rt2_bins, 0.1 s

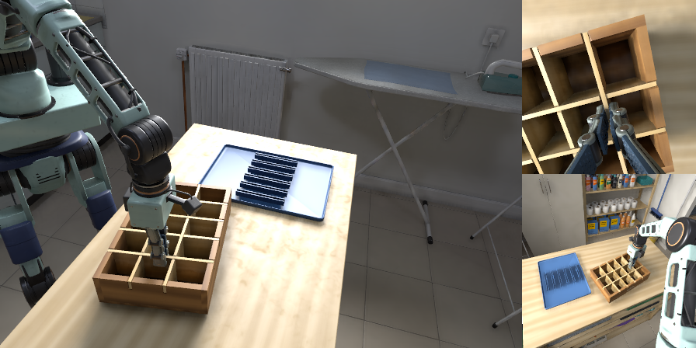R 610 70 80, 0 0 -100, 70 -71 0, 5. Base. Camera 1133 -161 699, -59 56 -59, 65 76 7

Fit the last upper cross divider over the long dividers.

0 128 128 128 128 128 128 206 128 128 128
